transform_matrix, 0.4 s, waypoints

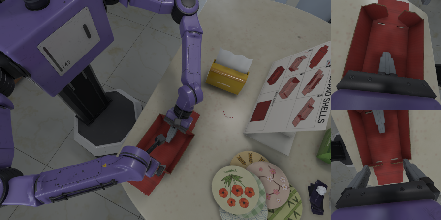R 523 -137 90, -1 26 -96, 100 4 0, 94. L 523 -13 21, 3 -64 -77, -100 -3 -1, 0. Base. Camera 641 -220 814, -23 35 -91, 82 57 1
right matrix: -0.038 0.999 -0.006 0.523 0.964 0.038 0.263 -0.137 0.263 0.004 -0.965 0.090; gripper: 0.094
left matrix: 0.011 -1.000 0.026 0.523 -0.769 -0.025 -0.639 -0.013 0.639 -0.013 -0.769 0.021; gripper: 0.000
base: 0.000 0.000 0.000

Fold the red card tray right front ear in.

right matrix: -0.029 1.000 -0.007 0.526 0.966 0.029 0.256 -0.136 0.256 0.000 -0.967 0.060
left matrix: 0.017 -1.000 0.020 0.524 -0.775 -0.026 -0.631 -0.013 0.631 -0.005 -0.776 0.012
